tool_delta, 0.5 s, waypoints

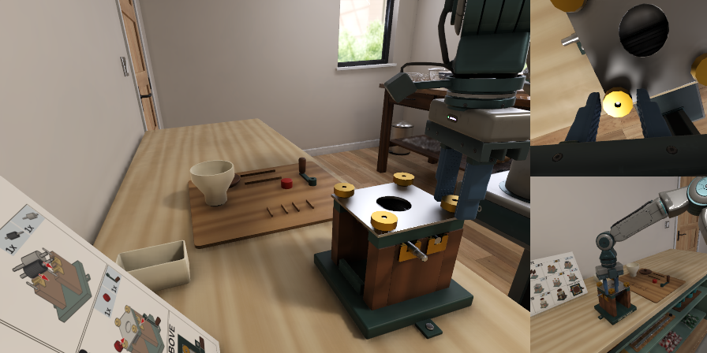R 232 184 326, -1 100 0, 1 0 100, 37. Base. Camera 342, -2 39 92, 100 6 0

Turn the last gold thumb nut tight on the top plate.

R500500501500499563463
